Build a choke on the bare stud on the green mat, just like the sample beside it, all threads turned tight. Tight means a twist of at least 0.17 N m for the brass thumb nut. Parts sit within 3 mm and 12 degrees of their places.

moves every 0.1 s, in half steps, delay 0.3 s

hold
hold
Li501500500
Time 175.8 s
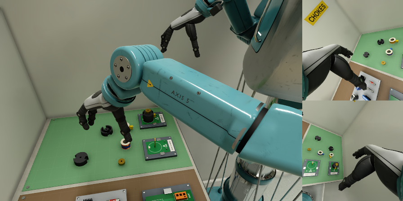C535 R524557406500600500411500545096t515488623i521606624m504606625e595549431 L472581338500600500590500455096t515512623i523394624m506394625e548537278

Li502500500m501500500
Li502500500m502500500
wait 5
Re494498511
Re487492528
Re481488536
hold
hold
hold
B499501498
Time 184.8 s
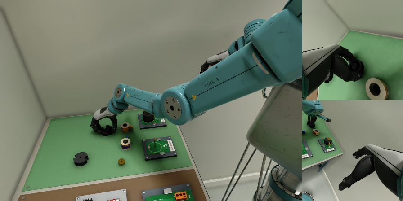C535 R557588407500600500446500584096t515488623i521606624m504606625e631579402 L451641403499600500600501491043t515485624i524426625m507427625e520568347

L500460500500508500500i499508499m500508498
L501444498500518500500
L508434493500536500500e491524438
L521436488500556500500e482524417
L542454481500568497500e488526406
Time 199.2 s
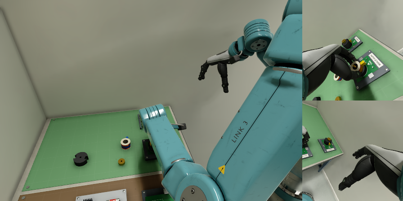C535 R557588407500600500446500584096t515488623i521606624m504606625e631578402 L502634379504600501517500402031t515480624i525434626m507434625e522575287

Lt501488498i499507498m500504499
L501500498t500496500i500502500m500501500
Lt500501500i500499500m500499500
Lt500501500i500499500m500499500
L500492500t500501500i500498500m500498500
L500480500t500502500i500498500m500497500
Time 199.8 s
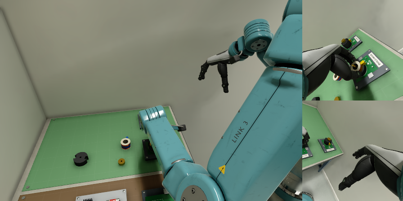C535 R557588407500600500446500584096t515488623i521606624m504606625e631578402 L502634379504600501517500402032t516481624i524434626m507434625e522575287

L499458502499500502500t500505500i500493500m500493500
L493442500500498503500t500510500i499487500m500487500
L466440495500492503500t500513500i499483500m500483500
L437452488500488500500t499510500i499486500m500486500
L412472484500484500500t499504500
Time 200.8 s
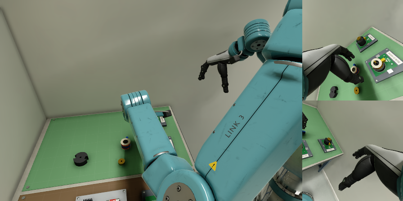C535 R557588407500600500446500584096t515488623i521606624m504606625e631578402 L482620375502600501529500404069t515496625i523411626m507412625e513569286

L394506481500484503500
L397506480499484502500
L399512482499484502500
L406522482499484502500
L428534486498486503500
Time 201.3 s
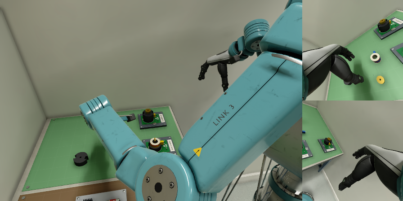C535 R557588407500600500446500584096t515488623i521606624m504606625e631578402 L457622371502600501542500409069t515495625i523411626m507412625e507566291

L452542491499490504500
L478538496500494503500
L491526498
L498514499
L500504500499500502500
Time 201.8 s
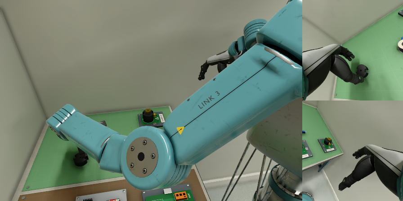C535 R557588407500600500446500584096t515488623i521606624m504606625e631578402 L435629366500600500553500415069t515495625i523411626m507412625e501564304

hold
hold
L500500500
hold
hold
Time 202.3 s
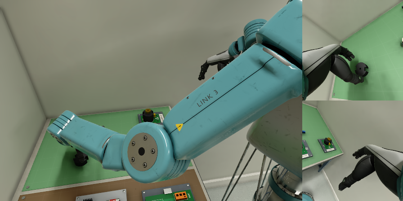C535 R557588407500600500446500584096t515488623i521606624m504606625e631578402 L434632366500600500554500416069t515495625i523411626m507412625e501564305

L500508500t500496499i500503499m500505500
L500518500
L500526500t500495500i500504500m500505500
L500530500t500494500i500506500m500505500
L500530500m500505500
L500526500t500495500i500505500m500505500
L500520500t500496500i500505500m500505500
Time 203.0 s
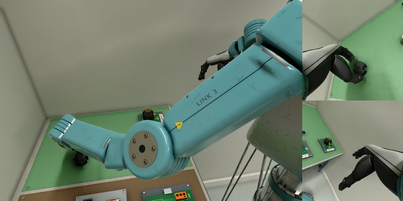C535 R557588407500600500446500584096t515488623i521606624m504606625e631578402 L434636366500600500554500416059t515491624i523415625m507417625e502565307

L500514500t500496500i500505500m500505500
L500506500t500496500i500505500m500505500
Lt500501500i500505500m499500500
Lt500496500i500501500m500501500
Lt501490499i500503500m500504499
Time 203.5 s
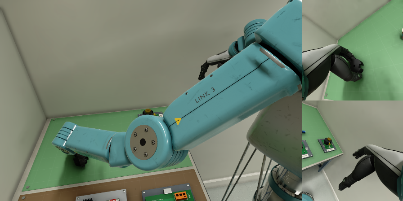C535 R557588407500600500446500584096t515488623i521606624m504606625e631578402 L434641366500600500554500416046t515485624i523423625m507425625e502565312

Lt501484498i500506499m500507498
Lt501484498i499507499m500507498
Lt501484498i499509499m500509498
Lt501484497
hold
L500500500i499509498
L500492500
L500480500
L499458502
L503440502500498500500
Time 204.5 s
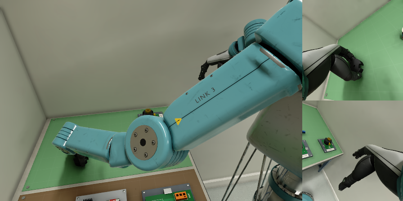C535 R557588407500600500446500584096t515488623i521606624m504606625e631578402 L434641366500600500554500416043t515483624i524425625m506426625e502565312

L522426504501494498500
L547426508501492498500
L573450512500492500500
L591478518500490500500
L603496522501490498500
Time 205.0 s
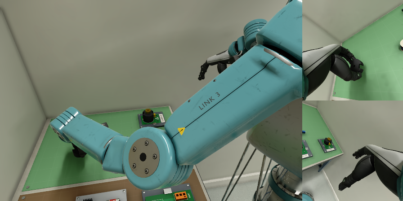C535 R557588407500600500446500584096t515488623i521606624m504606625e631578402 L437627367500600500556500417043t515483624i524425625m506426625e502564302

L604500521501490498500
L604500518501490498500e560538487
L603500520500490500500
L604502521500490500500
L604504521500492500500
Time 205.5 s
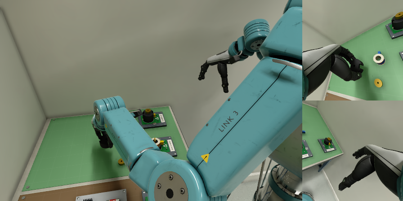C535 R557588407500600500446500584096t515488623i521606624m504606625e631578402 L462623371500600500563500422043t515483624i524425625m506426625e512570290

L601502518501492498500
L595502516498492499500
L581502516498492499500
L565502514500494500500
L544500508500496500500
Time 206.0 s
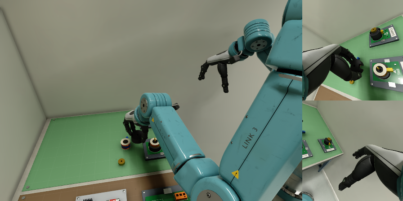C535 R557588407500600500446500584096t515488623i521606624m504606625e631578402 L489624376500600500570500428043t515483624i524425625m506426625e529579290

L526500505
L513500502
hold
hold
hold
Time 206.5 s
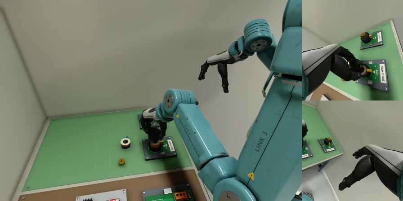C535 R557588407500600500446500584096t515488623i521606624m504606625e631578402 L502624379500600500573500431043t515483624i524425625m506426625e541583292

hold
L498502499500498500500t502483497i499508499
L500504497500496500500
L501506498
L501508498501498498500
L500510500
L500510500
L500510500
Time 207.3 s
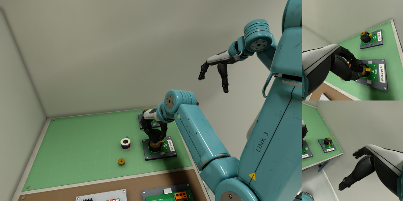C535 R557588407500600500446500584096t515488623i521606624m504606625e631578402 L502625378500600500574500432043t516483624i524425625m506426625e542583292

L500510500
L500510500
L500510500
L500510500
L500510500
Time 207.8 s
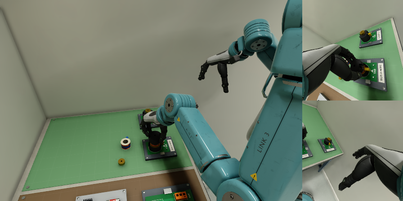C535 R557588407500600500446500584096t515488623i521606624m504606625e631578402 L502628378500600500574500433043t516483624i524425625m506426625e542584292

L500510500
L500510500
L500510500
L500510500
L500510500
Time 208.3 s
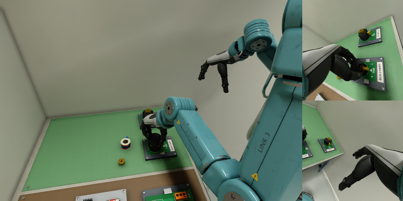C535 R557588407500600500446500584096t515488623i521606624m504606625e631578402 L502631378500600500574500433043t516483624i524425625m506426625e543584292

L500510500
L500508500
hold
hold
Lt500492499i499504499m500504499
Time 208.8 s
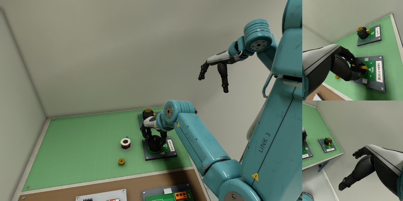C535 R557588407500600500446500584096t515488623i521606624m504606625e631578402 L502633378500600500574500433043t516483624i524425625m506426625e543584292

L500500500t500501500i500501500m500501500
Li500499500m500499500
Lt500501500i500498500m500498500
L501492498t500501500i500497500m500497500
L501480498t500502500i500497500m500497500
L500460500t500507500i500493500m500491500
L492444497499502502500t500505500m500493500
L466446485499506502500t499503500i500496500
L438458469500510500500
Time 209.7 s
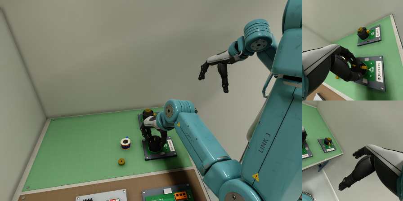C535 R557588407500600500446500584096t515488623i521606624m504606625e631578402 L502632378500600500574500433049t516486624i524421625m506423625e543584292

L418482459500512500500
L410502453500512500500
L412518454500510500500
L418526459500510500500
L437538468500508500500
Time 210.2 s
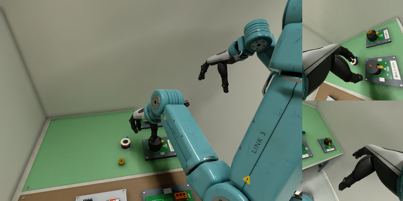C535 R557588407500600500446500584096t515488623i521606624m504606625e631578402 L491621373500600500570500428060t515491624i524416625m506416625e533580287

L457542478500506500500
L480536487500504500500
L494524495
L500514500
hold
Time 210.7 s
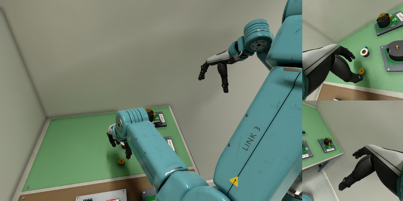C535 R557588407500600500446500584096t515488623i521606624m504606625e631578402 L473628363500600500563500423060t515491624i524416625m506416625e522572281

hold
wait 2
L500504500t500494500i500505500m500505500
L500510500
L500514500i500505500m500505500
L500518500t500496500i500505500m500505500
